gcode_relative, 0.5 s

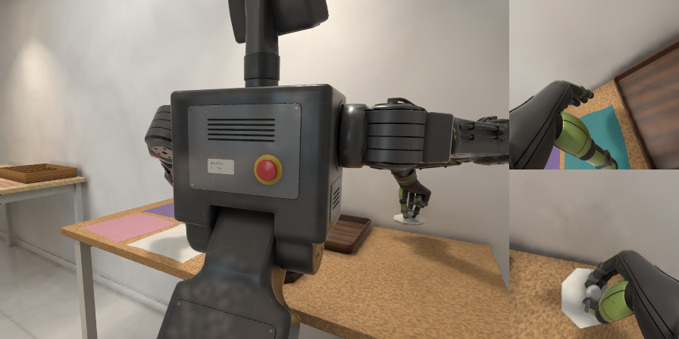R 611 -296 95, 0 0 -100, 83 -56 0, 14, tips 15 31 124, 24 59 125, 6 61 125, -10 41 57, -22 41 52. L 546 196 210, 0 0 -100, -100 0 0, 96, tips 15 12 123, 21 -106 124, 4 -106 125, -13 -107 122, -28 -104 102. Base. Camera -499 -218 386, 91 40 -14, 40 -91 1

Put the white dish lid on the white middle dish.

T1 G91 G1 X-49.7 Y55.8 Z3.0 A0.1 B0.2 C-0.9 S0.2
T1 M100 (ring) 0.0 1.5 -0.5
